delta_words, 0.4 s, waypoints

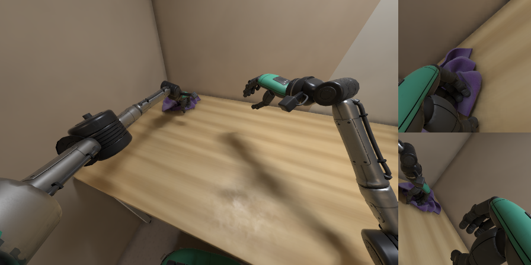R 176 252 420, -25 85 46, -41 -53 74, 35, tips 15 22 124, 21 72 125, 4 72 125, -12 73 122, -27 75 109. L -93 435 655, -4 99 14, -29 12 -95, 33, tips 15 -23 124, 21 -71 126, 4 -71 125, -12 -71 122, -28 -74 109. Base. Head 11 34. Camera 455, -2 70 72, 100 3 0

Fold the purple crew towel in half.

R right 0 open 1t500500500i500500500m500500500r500500500l500500500 L down 3 tipnear 1 open 1t500500500i500500499r500499500l500500500
